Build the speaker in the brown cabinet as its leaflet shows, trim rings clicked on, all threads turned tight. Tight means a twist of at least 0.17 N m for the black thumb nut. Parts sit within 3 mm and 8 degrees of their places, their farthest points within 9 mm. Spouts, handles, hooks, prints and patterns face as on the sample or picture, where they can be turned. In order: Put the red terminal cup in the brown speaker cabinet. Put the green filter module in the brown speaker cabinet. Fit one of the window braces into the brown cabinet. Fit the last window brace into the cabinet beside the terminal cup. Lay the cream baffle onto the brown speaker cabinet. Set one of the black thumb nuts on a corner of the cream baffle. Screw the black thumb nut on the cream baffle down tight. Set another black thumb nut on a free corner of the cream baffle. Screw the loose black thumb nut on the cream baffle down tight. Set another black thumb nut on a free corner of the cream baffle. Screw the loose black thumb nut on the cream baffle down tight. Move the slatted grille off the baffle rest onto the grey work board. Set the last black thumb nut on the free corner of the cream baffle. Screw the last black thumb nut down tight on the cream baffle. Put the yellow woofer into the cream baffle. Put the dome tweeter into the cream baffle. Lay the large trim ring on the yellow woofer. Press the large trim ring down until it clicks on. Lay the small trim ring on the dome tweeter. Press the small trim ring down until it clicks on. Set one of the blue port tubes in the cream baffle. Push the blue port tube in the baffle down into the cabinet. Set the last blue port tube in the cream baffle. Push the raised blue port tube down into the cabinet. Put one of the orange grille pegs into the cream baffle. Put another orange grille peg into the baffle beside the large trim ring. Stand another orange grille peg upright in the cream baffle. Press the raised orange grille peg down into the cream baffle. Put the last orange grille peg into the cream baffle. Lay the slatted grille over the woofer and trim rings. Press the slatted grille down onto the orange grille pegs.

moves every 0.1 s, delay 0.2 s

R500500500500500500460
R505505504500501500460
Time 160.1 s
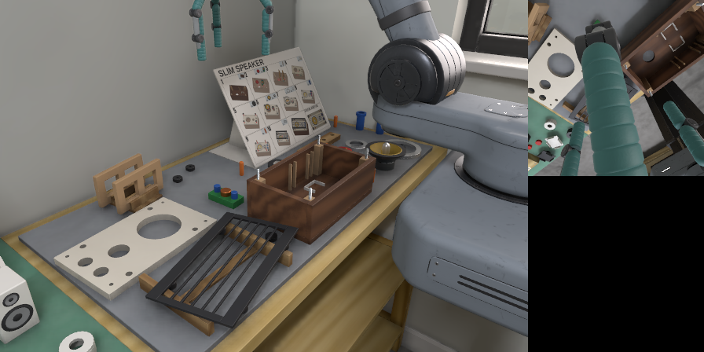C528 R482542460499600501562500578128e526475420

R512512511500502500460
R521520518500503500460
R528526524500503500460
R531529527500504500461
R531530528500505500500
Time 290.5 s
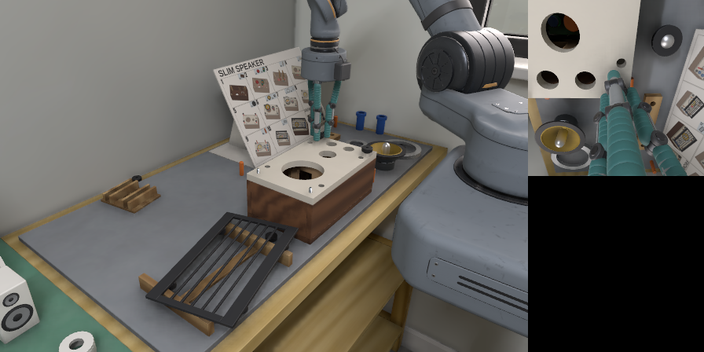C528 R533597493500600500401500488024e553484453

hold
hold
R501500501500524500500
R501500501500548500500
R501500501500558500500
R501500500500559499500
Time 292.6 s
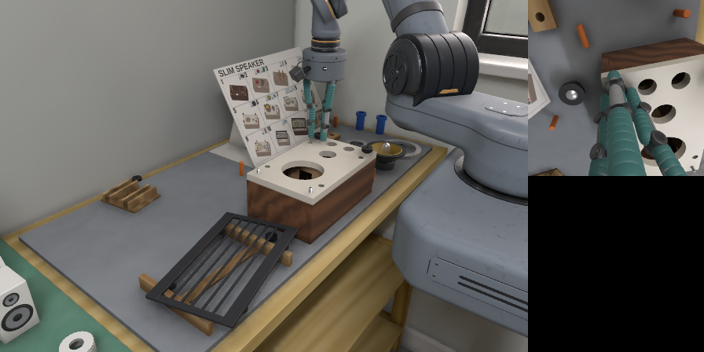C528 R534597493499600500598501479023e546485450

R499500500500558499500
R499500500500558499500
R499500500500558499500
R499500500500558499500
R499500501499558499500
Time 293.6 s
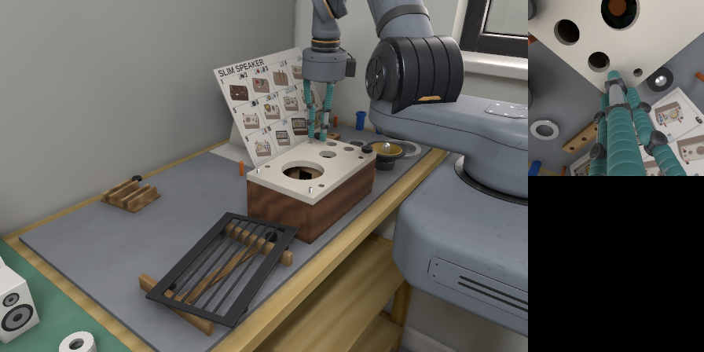C528 R534597493499600500428500430023e542488446

hold
R501501500499482500500
R501500500500456500500
R501500500500444500500
R500500499500442500500e504494505
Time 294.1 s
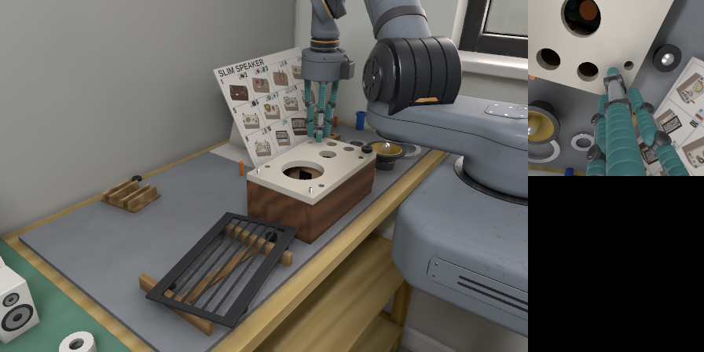C528 R533597493500600500414500449031e541489446

R500500499500442501500
R500500501500442501500
R500500500500442501500
R499500500500441500500
R500500500500442500500
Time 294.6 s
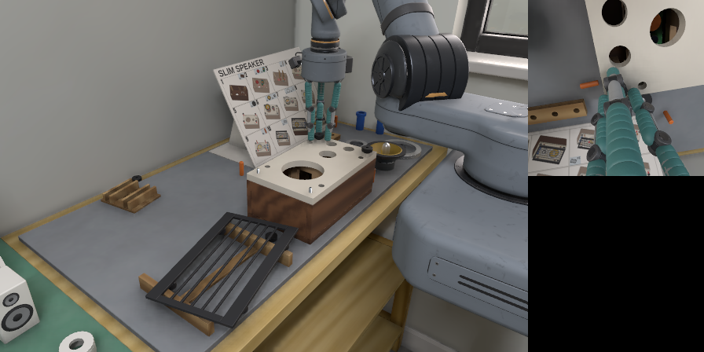C528 R533597493500600500504500400031e543486448

R500500500499442501500
R501500500499442501500
R501500500500442501500
R500500500500443501500
R500499500500442501500
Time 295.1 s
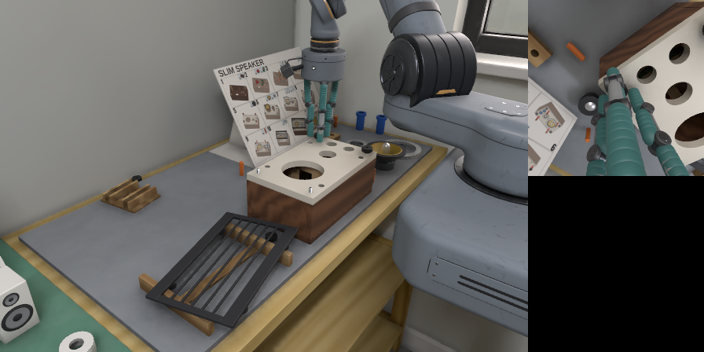C528 R534597493500600500590500457031e545485450

R500500500500442500500
R500500500500442500500
R500500500499442500500
R500500500499442501500
R500500500500443501500
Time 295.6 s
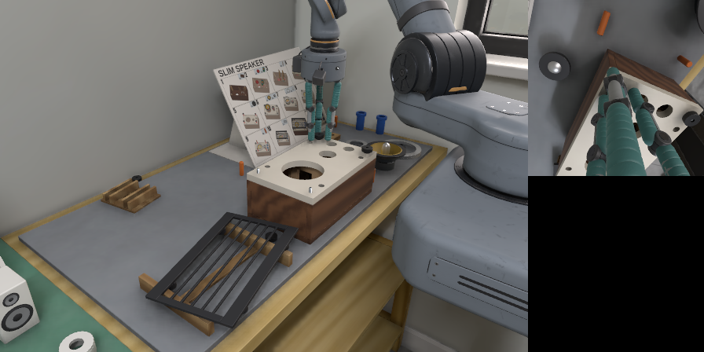C528 R533597493500600500581500559031e547484451

R500500500500442501500
R500500500500442500500
R500500500500442500500
R500500500500442501500
R501500500499442501500
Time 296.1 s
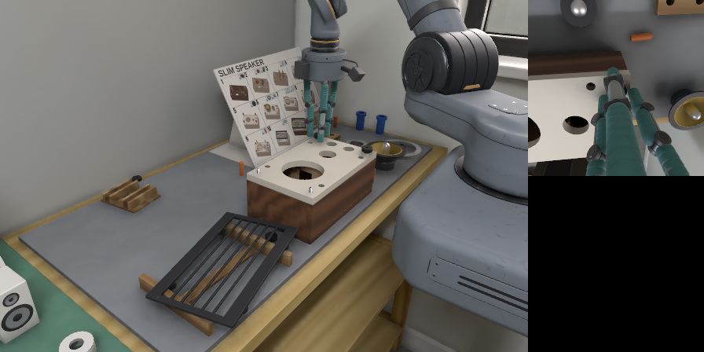C528 R533597493500600500486500599031e549484452

R501500500499442500500
R500500500500442500500
R499500500500442501500
R500500500500446501488
R501500500500463500500
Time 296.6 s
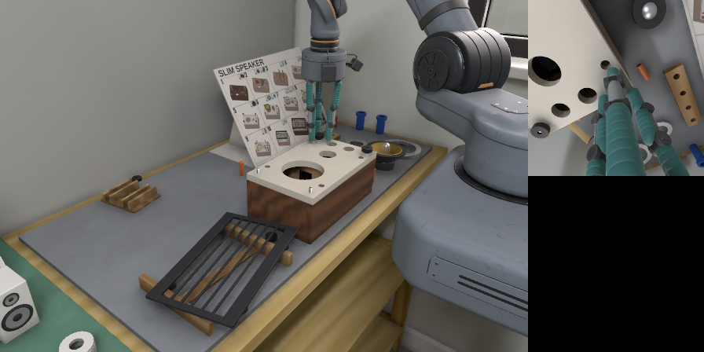C528 R533597493500600500406500535031e552484453

R500500500500482500500
R499500500500494500500
hold
hold
R500500500500500500505
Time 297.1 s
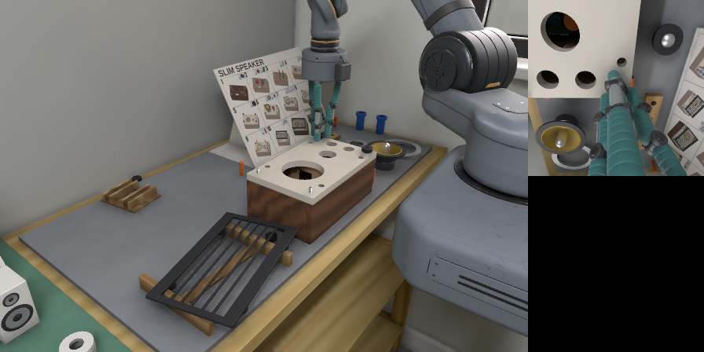C528 R534597493500600500401500489023e553485453

R500500500500504500500
R499500500500524500500
R499500500500545500500
R499500500500556500500
R500500500500556500500
R500500500500481500500
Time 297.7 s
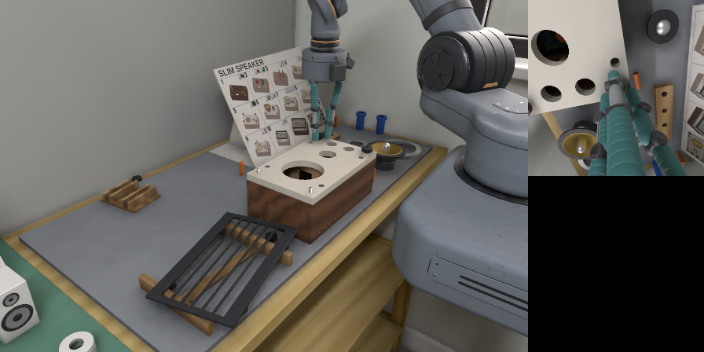C528 R533597493500600500403500522023e552485453

hold
hold
R500500500
hold
R500500500500499500490
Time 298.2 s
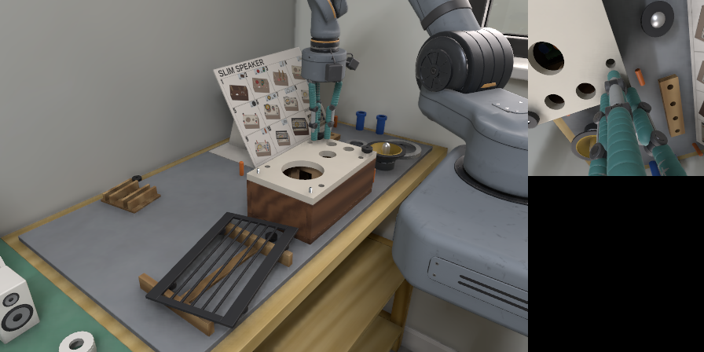C528 R533597493500600500404500527023e552485453

hold
hold
hold
R500500500500503500500
R500500500500509500500
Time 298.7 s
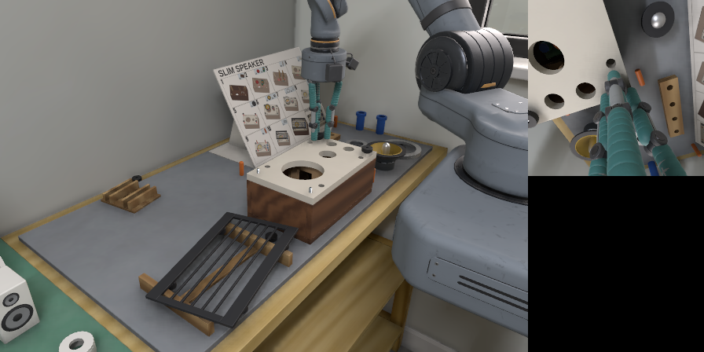C528 R533597493500600500403500526023e552485453

R500500500500513500500
R500500500500515500500
R500500500500514500500
R500500500500510500500
R500500500500508500500
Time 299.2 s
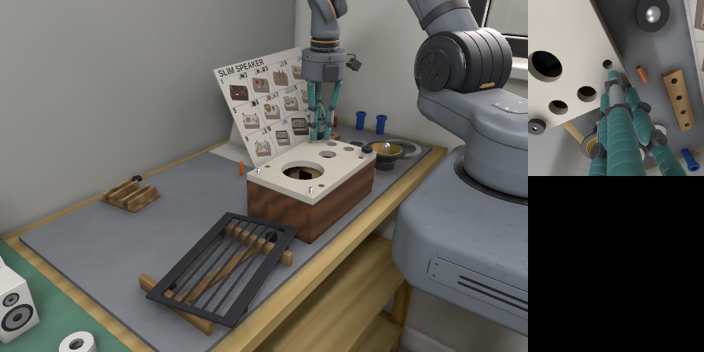C528 R533597493500600500409500541023e552484453

R500500500500507500500
R500500500500506500500
R500500500500506500500
R500500500500506500500
R500500500500499500500
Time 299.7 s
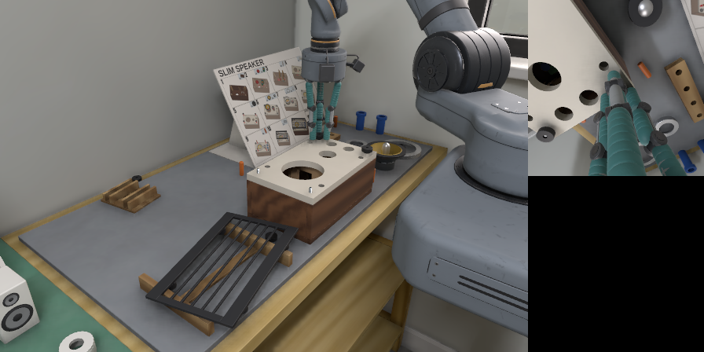C528 R533597493500600500415500552023e552484453

hold
hold
hold
hold
R500500500500499500510
hold
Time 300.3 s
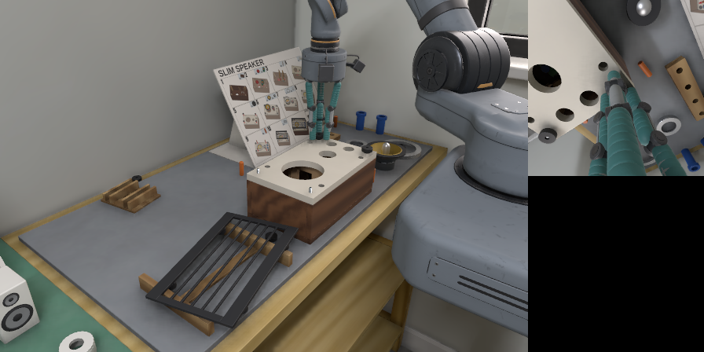C528 R533597493500600500416500554023e552484453

hold
hold
hold
hold
R500498500
R500488500
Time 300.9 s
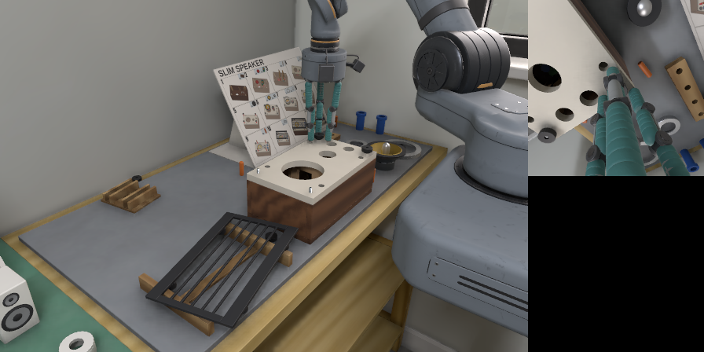C528 R533597493500600500415500553033e552484453

R497479499500503500500
R485482496501516501500
R473492493502530502505
R465500491502538503500
R462504490501541504500
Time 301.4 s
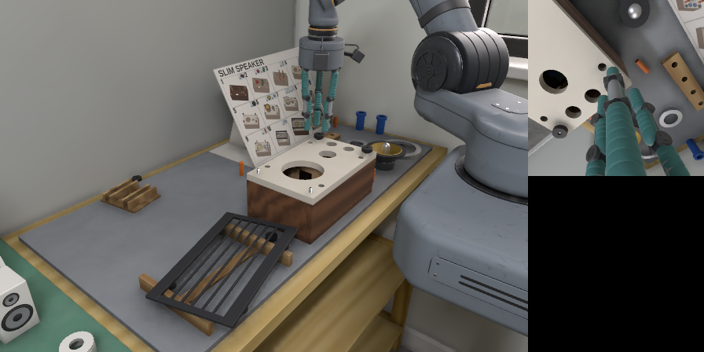C528 R530590492498600501425498566033e552482449

R463505490501541505500
R464505490500541505500
R464505490500541505500
R463505490500541506500
R463505489499541507500
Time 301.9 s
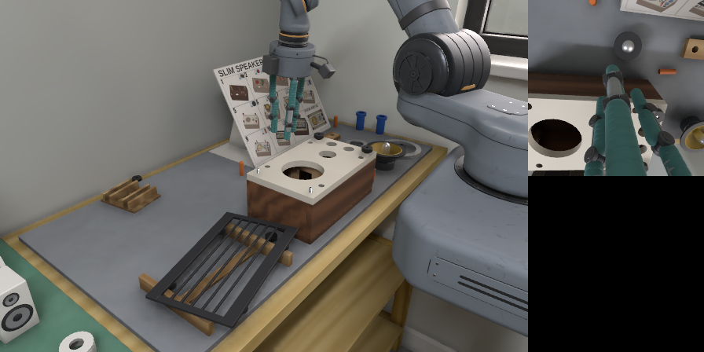C528 R510592486493600506491494599038e540481444

R464504490498542507500
R464505491498541507500
R463505490498541507500
R463505490497541508500
R463504490497541509500
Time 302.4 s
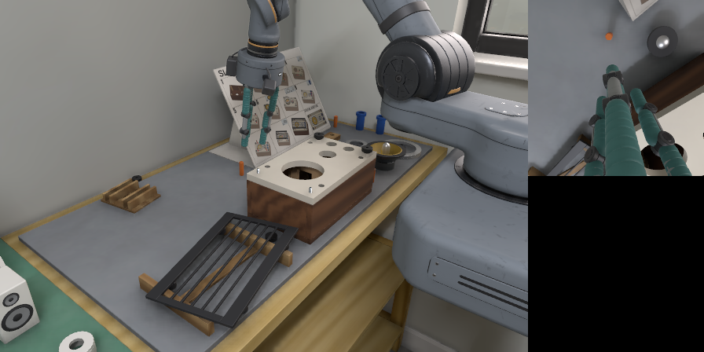C528 R490595481487599511563500578038e528483439

R464504490496540509500
R464505490496540509500
R463505490495540509500
R463505490495540510500
R464505490495539510500
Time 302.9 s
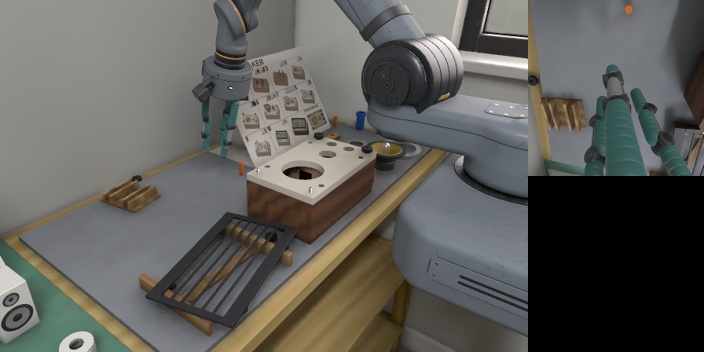C528 R470598475481597515598517514038e515487432

R467504491495536510500
R480502494497523507500
R494501498
R500500501
hold
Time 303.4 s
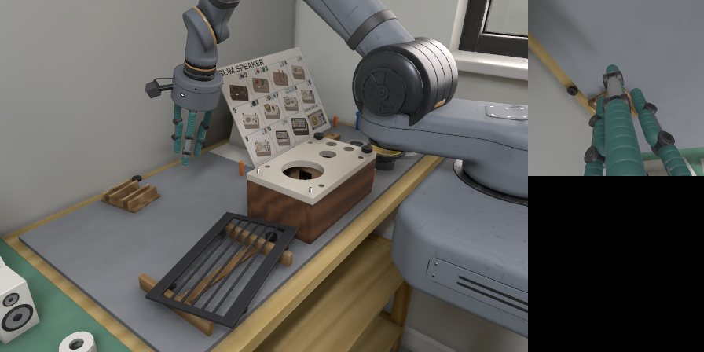C528 R455600471476595520585530458038e505492425

R499500500499501500500
R493501499498508502500
R487501500497514504500
R490501500498510503500
hold
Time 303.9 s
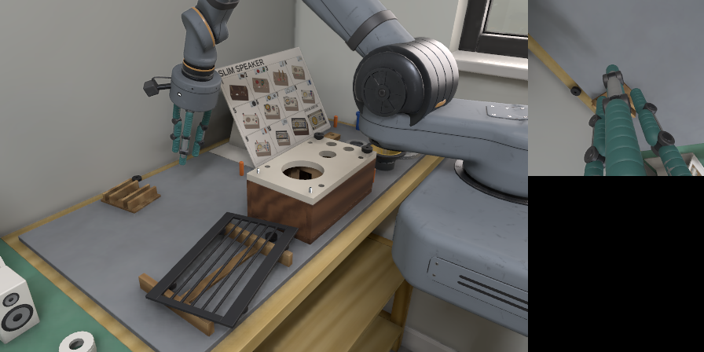C528 R453600471475595520581531451038e504493425

R500500500
R500500500500500500500
hold
hold
R499501501501500501500
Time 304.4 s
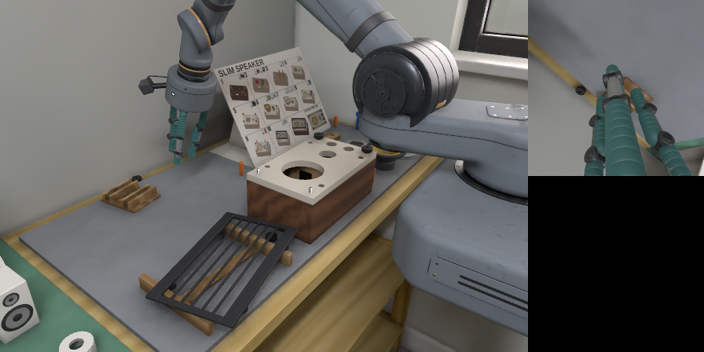C528 R451600471475595520577532445038e503494425

R496504505502500502500
R491508510504501503500
R485512515505501505500
R481515519507501507500e493514510
R478517522509501509500e492517513
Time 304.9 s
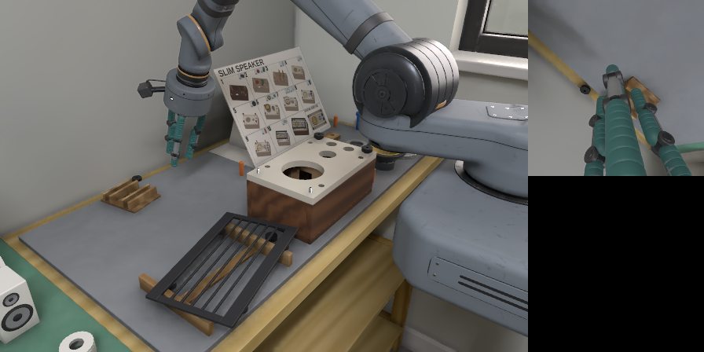C528 R448602474472593524576537446038e502496425

R476518522510501511500
R474517521510500512500
R473516518510500513500
R474514515510500514500
R477512511510499515500
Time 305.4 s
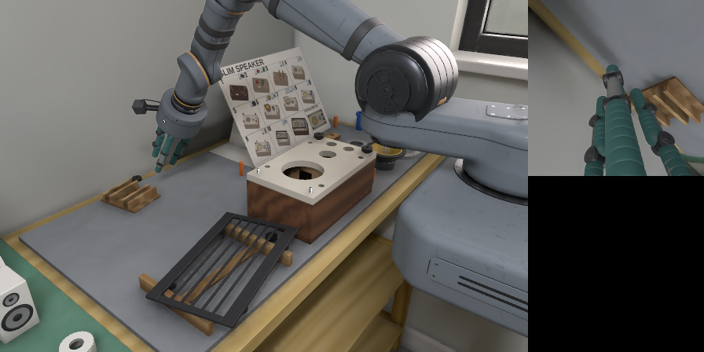C528 R436611485457582538567558453038e497506431

R480509507509499515500
R483508503508498514500
R486506501506498512500
R489504499505498510500
R492502498504498508500
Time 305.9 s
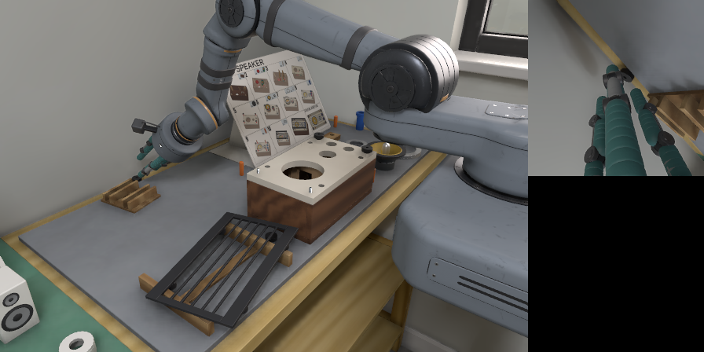C528 R425617490438561549550579465038e493520435

R495501497503498506500
hold
hold
hold
R499502500
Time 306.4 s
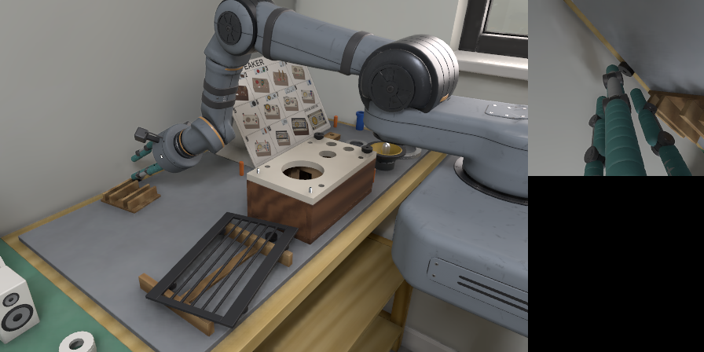C528 R422618489430552550542586470038e492527436

R498503501
R497504502
R497504503500500501500
R497504503
R497504503
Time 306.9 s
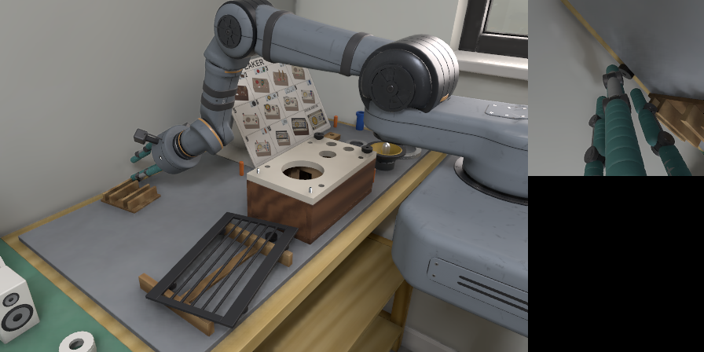C528 R421619490430552550542586470038e492528436

R498505502
R497504502
R497504502
R497504502
R497504503
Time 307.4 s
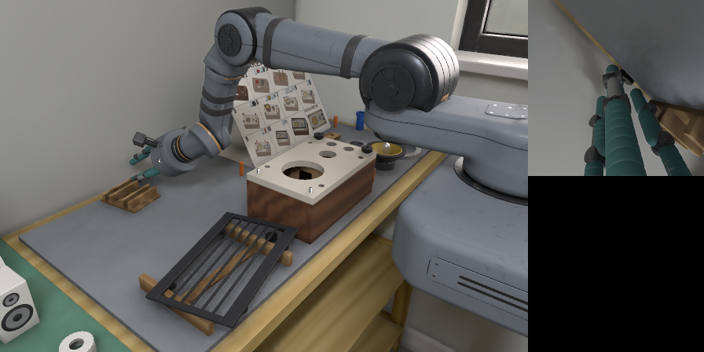C528 R419622491430551550541586470038e492532437

R496503503
R497504502
R500500500
hold
hold
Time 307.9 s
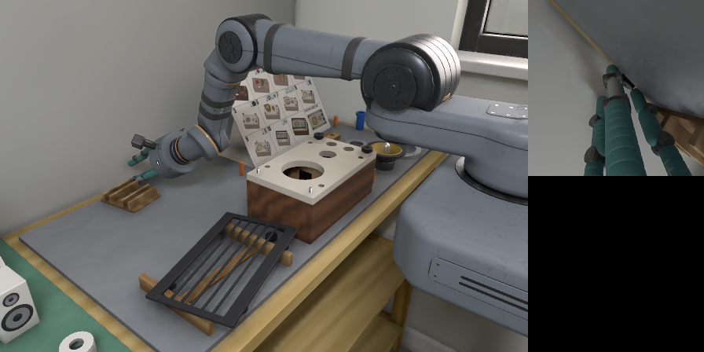C528 R418623492430551550541586470038e492535437

hold
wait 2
R499501500
R498502500
R498503500
hold
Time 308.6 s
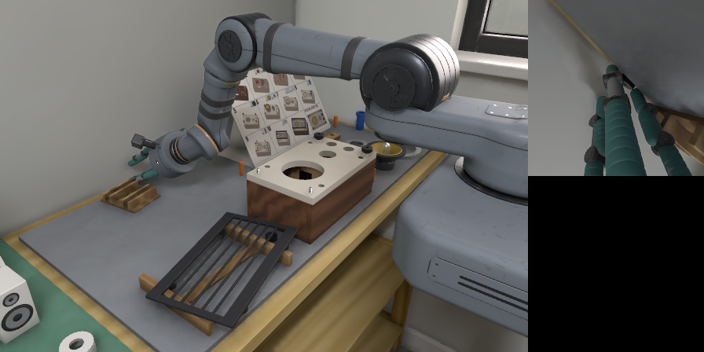C528 R418623492430551550541586470038e492534437

hold
R499503499499501500497
R499503499498502500500
R499503500498502500500
R500503500
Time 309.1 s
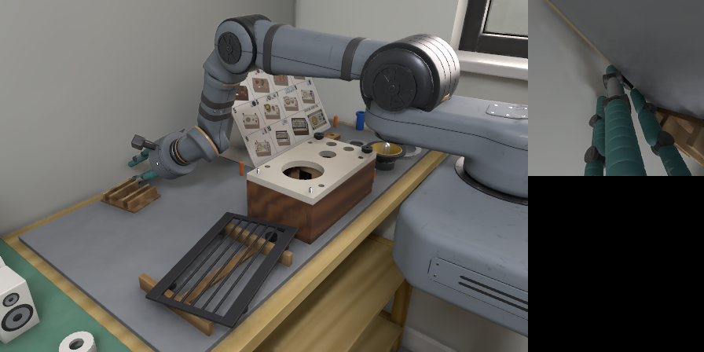C528 R418623492430551550540586469035e492535437

R500503500
hold
hold
R500504500499500498500
R501504500499500496500
R500505500
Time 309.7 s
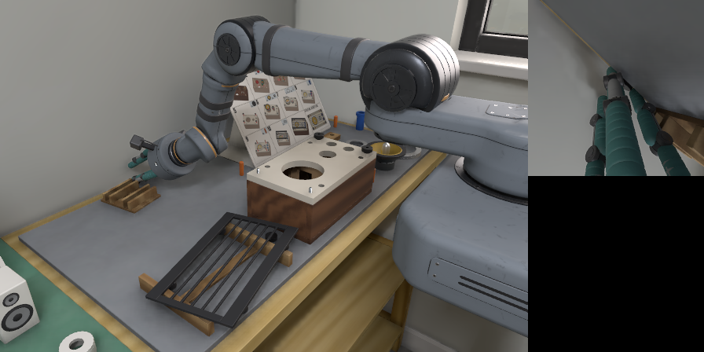C528 R418624492431551551540586468035e491535436

hold
R499506501499500498491
hold
hold
hold
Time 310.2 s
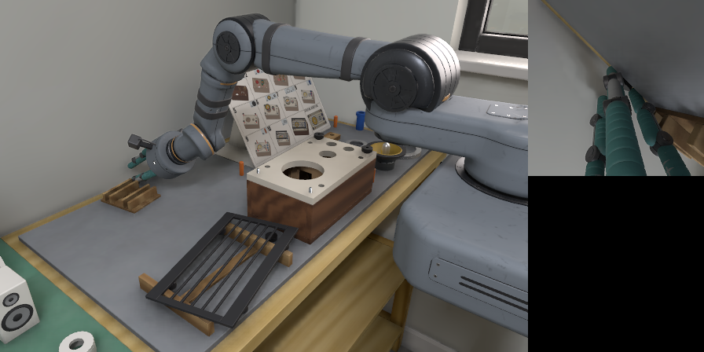C528 R418624492432553551542585467034e491534436

hold
R501504501
R501504501500500499506
hold
hold
R502500500499500500500
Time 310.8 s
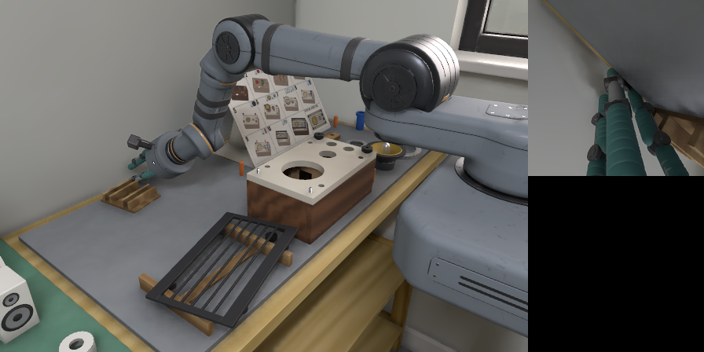C528 R417624492432554550543584468030e491534436

R502496499
R502491499500500501500
R503489498501500501500
R509492496501501501500
R515496495
R518498495500502500500
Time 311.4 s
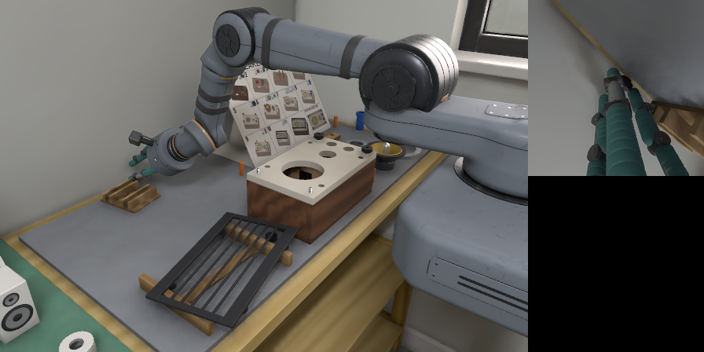C528 R418621491432553550542585467030e491531436

R519499494500503500500
R519500494500504500500
R518501494500505500500
R517501494500505500500
R516500495500504499500
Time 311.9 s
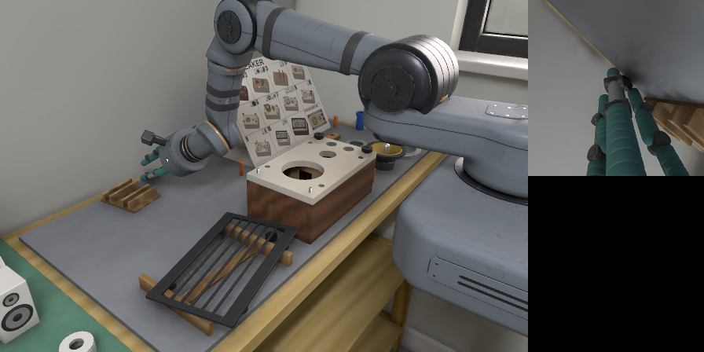C528 R428620488434553553540585466030e492526436

R510500497
R503501499500501500500
hold
hold
hold
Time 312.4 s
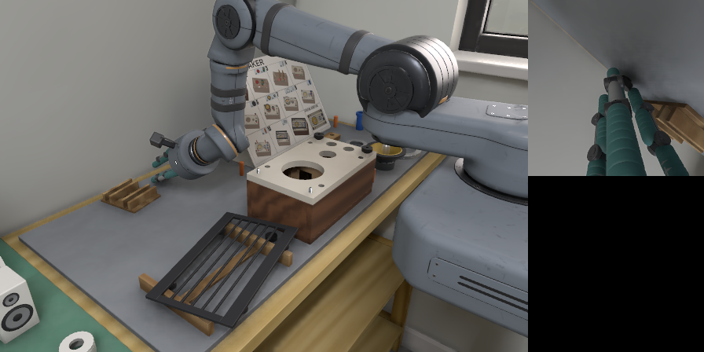C528 R434620486437553557538585463030e492524434

R500501500
R500503500
hold
hold
hold
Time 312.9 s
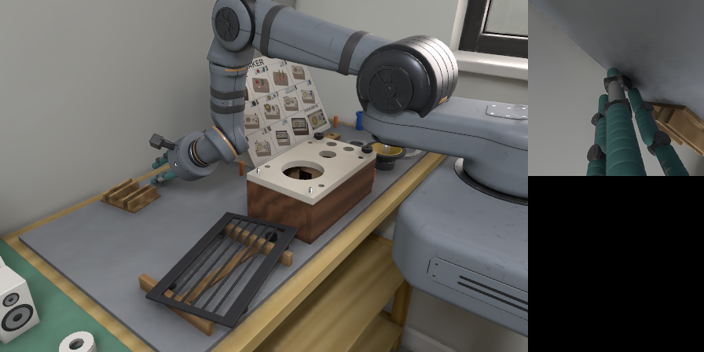C528 R434621486437553557538585463030e492525434

R500500500500500500514
hold
hold
hold
hold
hold
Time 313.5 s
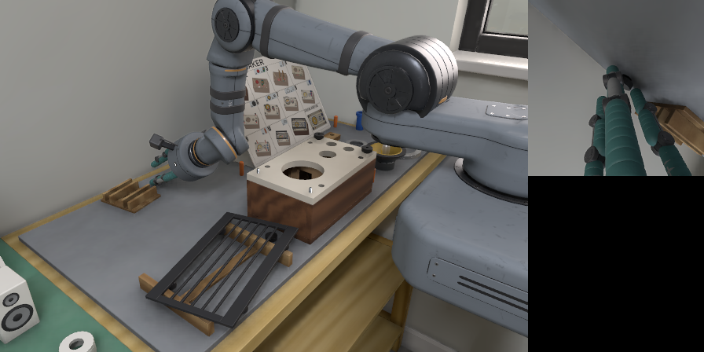C528 R434621486437553557538585464041e492525434

R501500500
R501493500
R500484501
R499476500
R500474500
